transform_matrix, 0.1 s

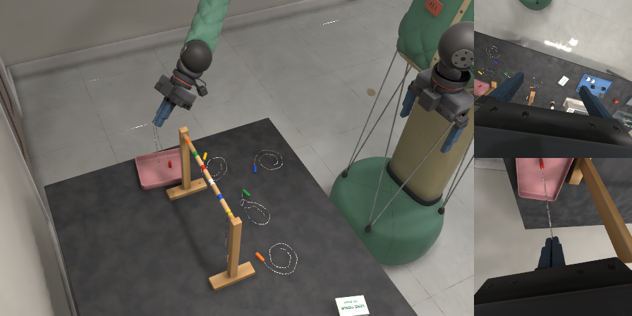R 1046 -144 211, 68 19 -71, -27 96 0, 1. L 638 376 449, 0 0 -100, 0 100 0, 110. Camera 1383 794 1145, -37 -57 -74, -86 50 4
right matrix: -0.683 -0.270 0.679 1.046 -0.193 0.963 0.188 -0.144 -0.705 -0.003 -0.709 0.211; gripper: 0.001
left matrix: -1.000 -0.001 -0.002 0.638 -0.001 1.000 -0.001 0.376 0.002 -0.001 -1.000 0.449; gripper: 0.110

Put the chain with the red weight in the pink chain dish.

right matrix: -0.682 -0.269 0.680 1.067 -0.193 0.963 0.187 -0.145 -0.706 -0.003 -0.709 0.198; gripper: 0.000
left matrix: -1.000 -0.001 -0.001 0.638 -0.001 1.000 0.000 0.376 0.001 0.000 -1.000 0.449
